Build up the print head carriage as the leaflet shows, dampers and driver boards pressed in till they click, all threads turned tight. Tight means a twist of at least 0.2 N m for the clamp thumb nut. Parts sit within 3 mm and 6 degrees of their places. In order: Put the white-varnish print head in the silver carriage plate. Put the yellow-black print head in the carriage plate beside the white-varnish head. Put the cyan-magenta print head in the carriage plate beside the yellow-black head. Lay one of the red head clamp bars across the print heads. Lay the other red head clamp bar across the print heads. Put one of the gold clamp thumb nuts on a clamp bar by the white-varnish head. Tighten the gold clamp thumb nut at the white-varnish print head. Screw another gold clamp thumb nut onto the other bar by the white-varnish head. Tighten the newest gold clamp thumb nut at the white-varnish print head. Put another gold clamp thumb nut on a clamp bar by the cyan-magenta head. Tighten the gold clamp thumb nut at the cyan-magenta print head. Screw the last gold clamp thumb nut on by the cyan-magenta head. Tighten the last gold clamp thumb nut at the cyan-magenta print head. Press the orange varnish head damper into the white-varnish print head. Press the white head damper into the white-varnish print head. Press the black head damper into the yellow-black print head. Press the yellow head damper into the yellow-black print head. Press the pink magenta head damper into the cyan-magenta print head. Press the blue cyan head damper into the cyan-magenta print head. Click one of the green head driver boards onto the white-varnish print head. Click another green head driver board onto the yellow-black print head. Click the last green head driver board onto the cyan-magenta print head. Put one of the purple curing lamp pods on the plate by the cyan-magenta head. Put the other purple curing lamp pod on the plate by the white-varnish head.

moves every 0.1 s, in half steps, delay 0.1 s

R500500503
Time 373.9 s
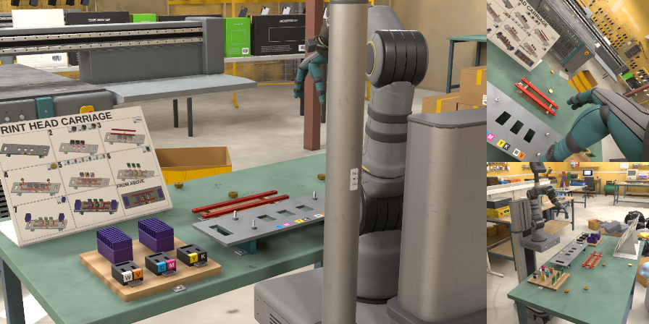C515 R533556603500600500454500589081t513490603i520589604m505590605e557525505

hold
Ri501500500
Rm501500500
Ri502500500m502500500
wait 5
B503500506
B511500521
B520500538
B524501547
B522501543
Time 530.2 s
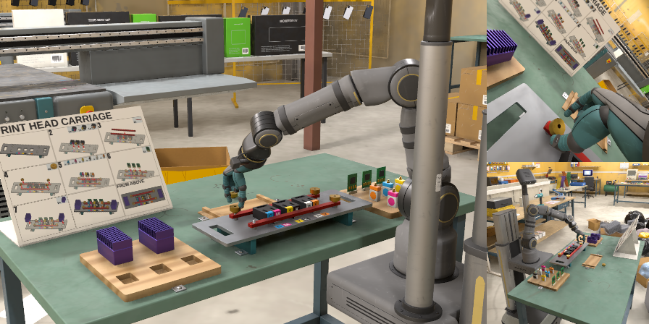C515 R490617603500600500442500582023t513515605i513564605m505537562e580544571

hold
hold
Rt500497501i500504501m500500504
Rt500489501i502512501m499504519
Rt500481500i504517500m499524537
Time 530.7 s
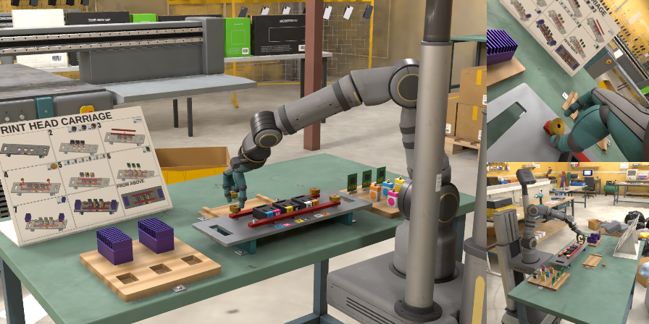C515 R490617603500600500442500582025t512514605i513566606m505537564e580544571

Rt500478498i505520498m500543537
Ri505514498m501547524
Ri504508498m501533507
Rm501516500
hold
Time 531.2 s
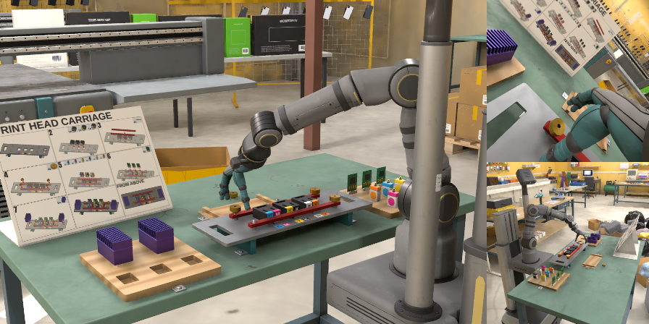C515 R490617603500600500442500582081t512491604i519588605m505584606e580544571

hold
R500502503t500509501i500491501m500494500
R500506503t500515501i500485501m500488500
R500510503t500514501i500485501m500487500
R500512503t500511500i500487500m500488500
R500512503t500511500i500487500m500488500
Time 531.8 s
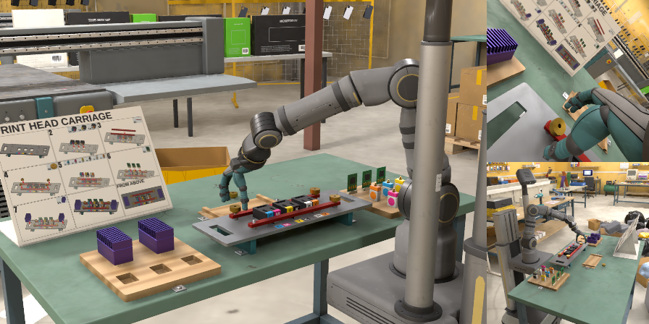C515 R490618603500600500442500582062t513503605i520575605m505579605e580544570

R500512503t500512500i500488500m500488500
R500512503t500511500i500495500m500488500
R500510503t500503500i500496500m500495500
R500508503t500503500m500495500
Rm500499500
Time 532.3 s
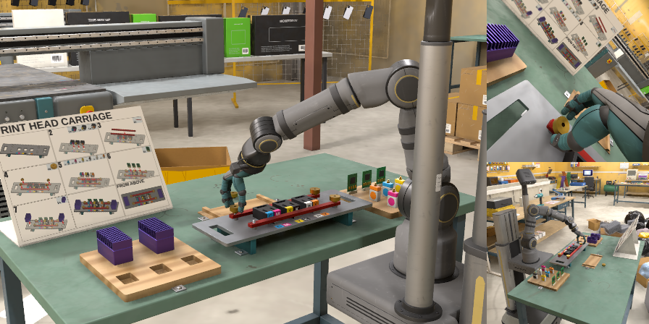C515 R490620603500600500442500582033t512517605i520562605m505562605e579544570

Rt501507498i500496499m500496499
Rt500502500i500499500m500499500
hold
hold
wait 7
R480498497
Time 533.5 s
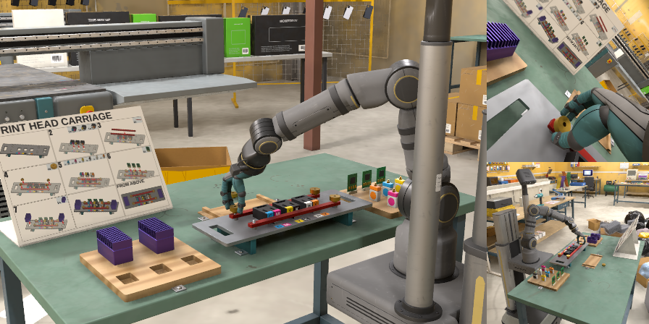C515 R490621603500600500442500582028t513519605i520559605m505560605e578544570

R464498491
R470500477
R496500472500500503500
R542498497
R573498533
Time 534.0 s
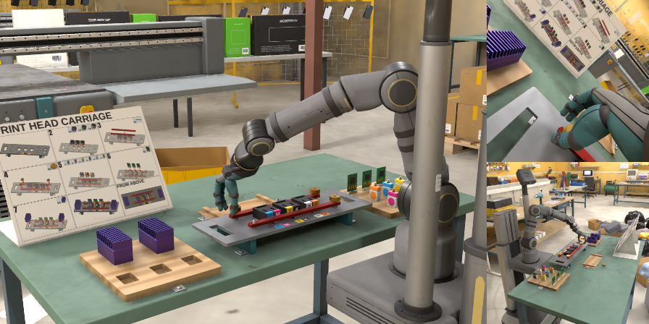C515 R486621600500600500442500582028t513519605i520559605m505560605e575545568

R557500553
R518502549m499495499
R468502513m500498500
R435500476
R446500452
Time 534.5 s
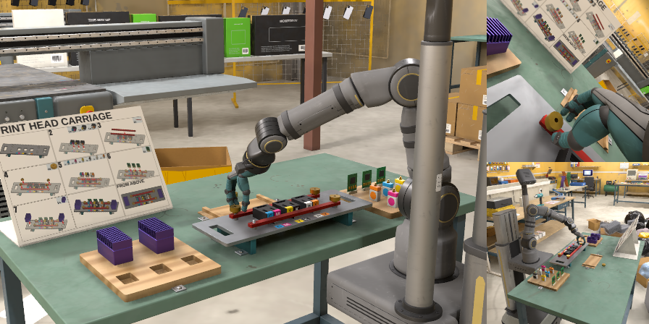C515 R491621606499600500442500582029t511518605i520559605m505559605e581544571

R480500450
R534500488t503503499
R571498529
R556500552
R518500549
